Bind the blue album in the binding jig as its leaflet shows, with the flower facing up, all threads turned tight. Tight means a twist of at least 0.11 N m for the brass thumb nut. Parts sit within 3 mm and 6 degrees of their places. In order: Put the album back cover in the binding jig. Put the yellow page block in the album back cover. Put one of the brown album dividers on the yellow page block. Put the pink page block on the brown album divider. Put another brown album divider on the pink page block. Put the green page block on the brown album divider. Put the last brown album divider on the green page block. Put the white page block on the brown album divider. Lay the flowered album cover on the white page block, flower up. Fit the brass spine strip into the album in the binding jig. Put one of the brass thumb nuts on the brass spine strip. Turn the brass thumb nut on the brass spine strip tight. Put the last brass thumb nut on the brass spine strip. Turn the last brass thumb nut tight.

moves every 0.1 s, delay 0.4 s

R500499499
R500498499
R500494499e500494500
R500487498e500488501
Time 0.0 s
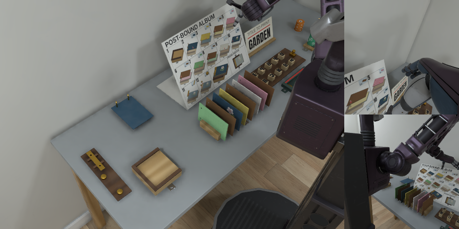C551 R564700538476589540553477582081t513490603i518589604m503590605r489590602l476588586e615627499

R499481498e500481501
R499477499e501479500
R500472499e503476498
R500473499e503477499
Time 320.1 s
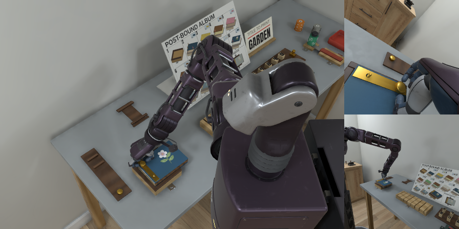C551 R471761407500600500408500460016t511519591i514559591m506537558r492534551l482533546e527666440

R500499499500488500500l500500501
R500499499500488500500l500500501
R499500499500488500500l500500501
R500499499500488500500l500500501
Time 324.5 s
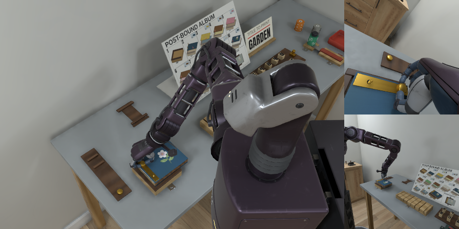C551 R472761406500600500404500472008t511525591i517552591m506538553r492536547l481536543e530668440

R500500498t503501500i498502500m500499506r500498505l501498504
R500500499500495500500t504500500m500498506r500500504l500499503
R500500499500488500500i498501500m500500506r500500502l501498504
R499499499500484500500r500500502l500500502
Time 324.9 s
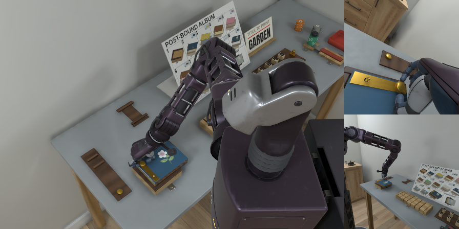C551 R471761407500600500404500472015t509520591i517556591m506538553r492536547l481536543e530668440

R499499499500482500500i499500500
R499499499500482500500m499500502l500500501
R500499499500485500500r500500502l500500501
R500499499500488500500l500500501
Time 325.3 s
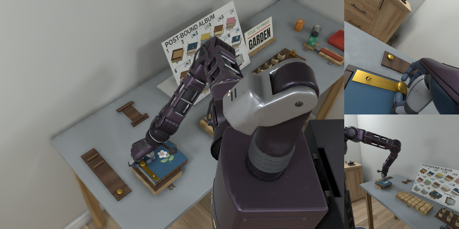C551 R472762406500600500408500462015t513520591i515558591m506536560r492535551l482534547e528667440

R500500499500489500500r500500502l500500501
R500500499500489500500
R501500499500489500500
R501500499500489500500
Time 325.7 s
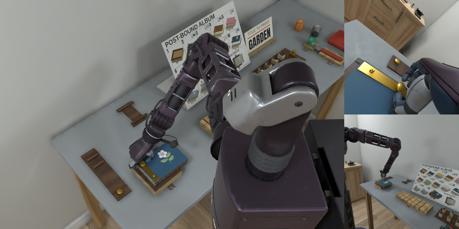C551 R471761406500600500419500442015t514520591i514558591m505537562r492534554l482534548e522663441

R501500499500487500500
R500500498500478500500e487499497
R500500499501469499500e486502496
R501501500501475499500
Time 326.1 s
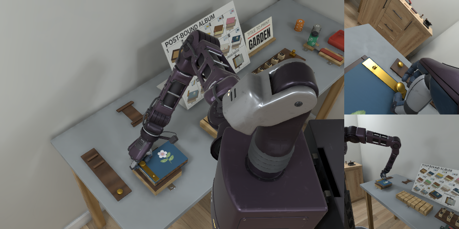C551 R471761406500600500429499429015t514520591i514558591m505537563r492534555l482534549e516661440

hold
hold
hold
R499499498t501505499i500495500l501499501
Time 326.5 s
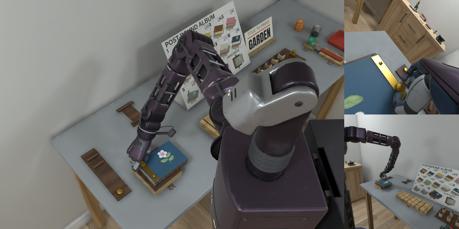C551 R471761406500600500457500410015t514520591i514558591m505537563r492534555l482534549e511661439

hold
Rt501505500i501495500
Rt500498500i501495500
R500500499500502500500i501495500
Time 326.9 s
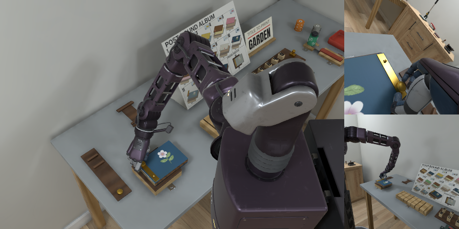C551 R471761406500600500460500408015t514520591i514558591m505537563r492534555l482534549e511661439

R500500499501504500500t500501499i500497499
R500500499501508500500t501509496i501492495m500500498r500500499l500500498
R500500499500512500500t502516493i503487491m501500497r500500497
R500500499500514500500t502517492i503486491
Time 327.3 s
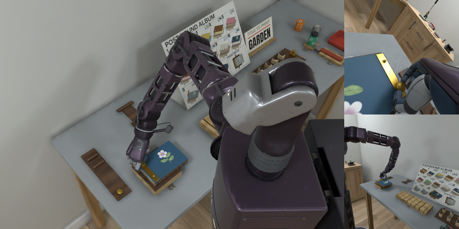C551 R471761406500600500460500408010t514522591i515553592m505536562r492534555l482533550e511661439

R500499499500514500500i503484491m500500497l501500498
R500499499500509500500t503517492m500500497r500500498
Rr500500498l501500498
Rm500500497r500500498l500500498
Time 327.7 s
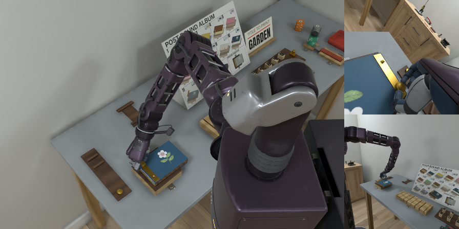C551 R471762406500600500448500414007t514524590i515551591m505537560r492534553l482533548e513661439

hold
R500500499500501500500m500500497r500500498l500500498
R500500498500507500500
R500500498500512500500
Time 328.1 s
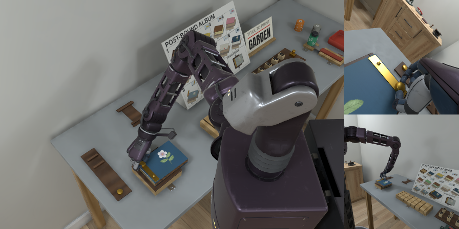C551 R471761406500600500440500420007t513525590i516551592m505537557r492534551l483533546e515661440

R500500499500509500500m500501499r500501498l500501499
hold
hold
R499500498500508500500
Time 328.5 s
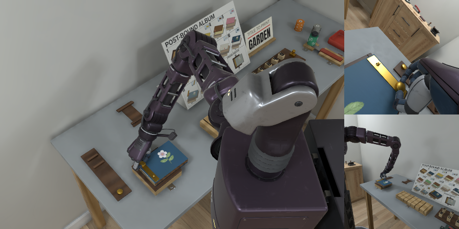C551 R471761406500600500433500426006t512525590i516551592m505537554r492534549l482533544e516661440

R499500499500513500500t506516491m500500499r499501499l500501499
R499500499501510499500
hold
hold
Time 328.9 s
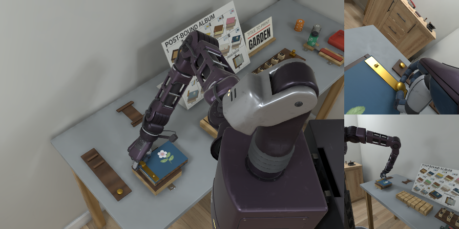C551 R471762406500600500428500431007t511525590i517551592m505538553r492535548l482534544e518662440

R499500499500501500500
Rt508517491r500501500
hold
R499500499500501500500
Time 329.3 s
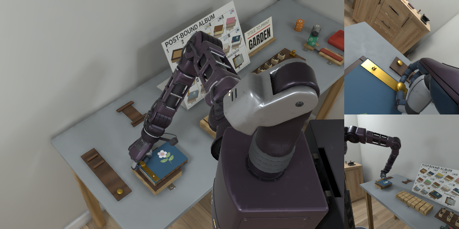C551 R471761406501600500422501437007t511525590i517551592m505537552r491536547l482535543e519662440

R499500499500506500500
R499501499501512500500
R499500500501512500500
R499500500500508500500
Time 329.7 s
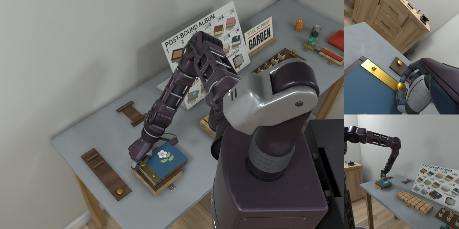C551 R471761406500600499422500437007t513525591i517551592m505537552r491536547l482535543e520663440

Rt504511495i501490495
Rt501502499i500498499
Rt500498500i500502500
Rt499496500i499504500
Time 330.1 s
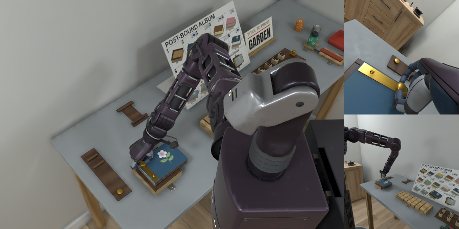C551 R471761406500600500414500448007t513525591i517551592m505537552r491536547l482535543e524665440

R499500499t499494501i499507500m500500502r500499501l500500501
Rt500495500i498506499m500499505r500500503l501498502
Rt501499500i498503500m500499507r500499503l500499504
Ri498501500m500499506r500497504l500499503
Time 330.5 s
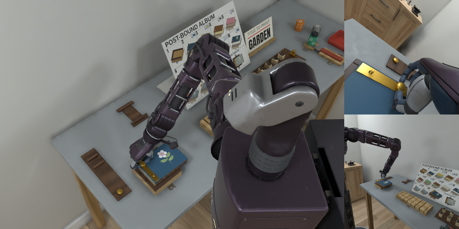C551 R471762406500600500414500449010t513523591i517553592m505537552r491536547l482535543e524665440

R500500499501498500500t501502499m500500505r500498505
R500500499501493500500r500500503l500500503
R500499499500488500500r500501503
R500499499500486500500m500500501r500500502
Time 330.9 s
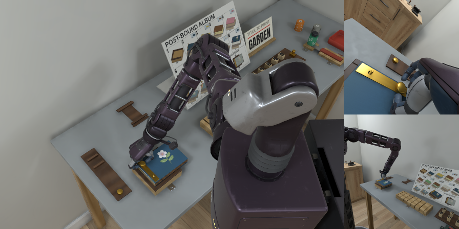C551 R471762406500600500414500449016t513519591i515558592m505536559r491535550l482533546e524665440

R500499500500486500500l501500501
R500500499500486500500
R500500499500481500500l501500501
R500500498500471500500e481498496
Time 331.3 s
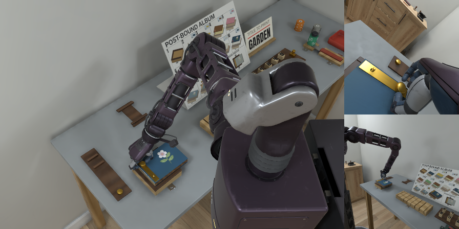C551 R471761406500600500422500437014t514520590i514558592m505536562r492534554l481533549e520663440

R500500500501472499500
R501500500501484498500
hold
hold
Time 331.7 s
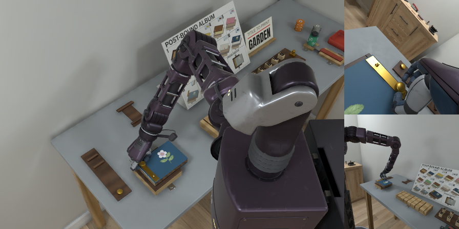C551 R471761406499600500444499417014t514520590i514558592m505536562r492534555l482533550e513661439

R499488496500496500500t500498500i499502500e505496502
R494478492500491500500e506491503
R483484481500488500500e489497497
R471496469500487500500i500501500e470507489
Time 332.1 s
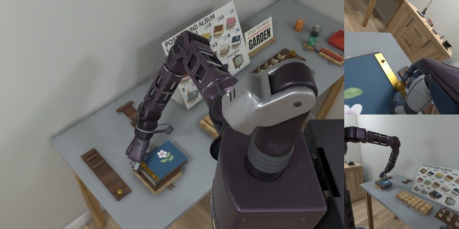C551 R471761406500600500456501410014t514520590i514558592m505536562r492534555l482533550e511661439

R464504461500487500500
R465508461500487500500
R473516469500489500500
R483524479500491500500
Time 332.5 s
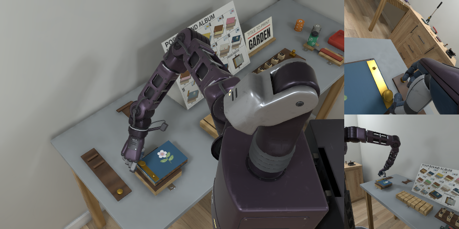C551 R464756399500600500470500404017t514519590i514560592m505536562r492534555l482533550e506660437

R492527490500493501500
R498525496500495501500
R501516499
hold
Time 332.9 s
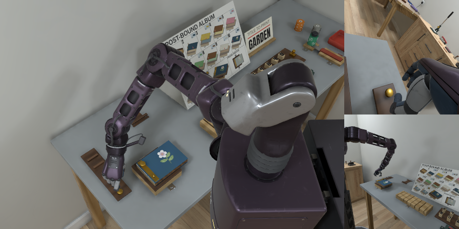C551 R453763387501600500486500401017t514519590i514561592m505536562r492534555l482533550e491668428

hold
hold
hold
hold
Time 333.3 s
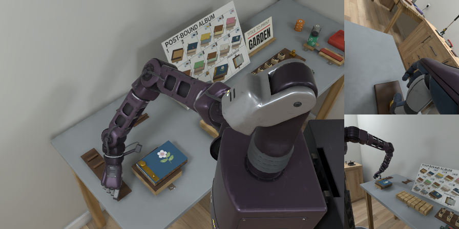C551 R452770386500600500491500400017t514519590i514561592m505536562r492534555l482533550e489674425

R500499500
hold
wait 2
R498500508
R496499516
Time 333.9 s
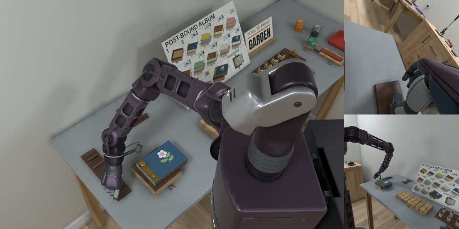C551 R452770386500600500491500400017t514519590i514561592m505536562r492534555l482533550e489674425

R495499519
R496500517
R498500511
hold
hold
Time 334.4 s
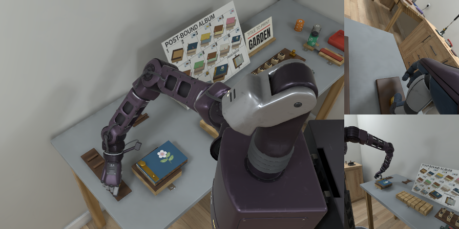C551 R451769390500600500491500400017t514519590i514561592m505536562r492534555l482533550e490674425

hold
R499505497
R498511496
R499513497
